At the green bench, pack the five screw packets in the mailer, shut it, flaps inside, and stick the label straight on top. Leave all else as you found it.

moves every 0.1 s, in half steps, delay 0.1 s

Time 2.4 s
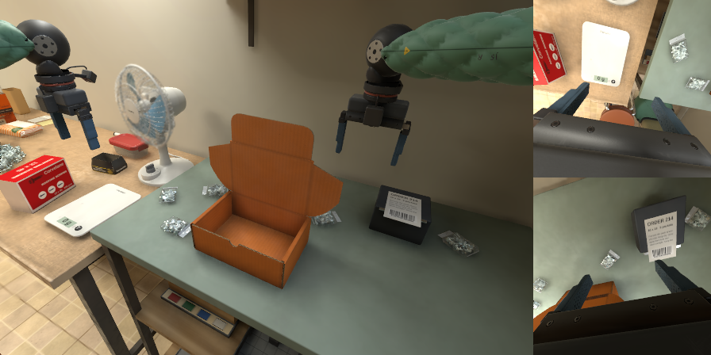C531 R557567384500600500588500453110e603493266 L385569399500600500588500453110e294509310

Re469562503
Re467560504
Re465560502
R489492510508500504500e468548506 L519506499500494500468
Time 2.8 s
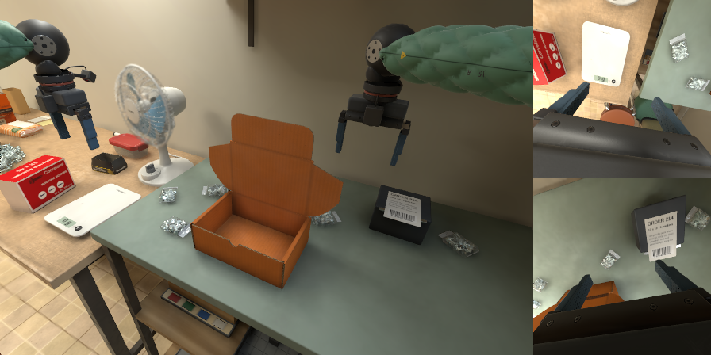C531 R557567384500600500588500453110e599505264 L385569399500600500588500453110e295509310

R466480534521500509500e470534511 L555522503500482500500
R451472552531500514500 L581536506500474500500
R446470561536500517500 L590538507501470502500
R447470558534500517500 L588538508503470501500
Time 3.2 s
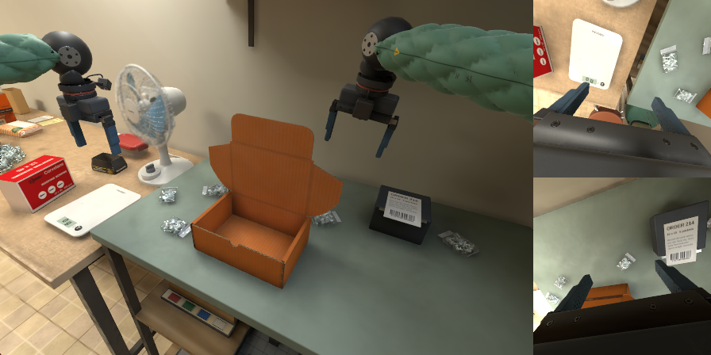C531 R549563392492599515588514454110e595513263 L397575401500600499594500466110e303519313

R444466557534500517500 L590538507502472499500
R444464555536500517500 L588536506502472499500
R444464557537500518500e464530513 L588538506502470499500
R446466556536500517500e461534515 L586538507500472500500
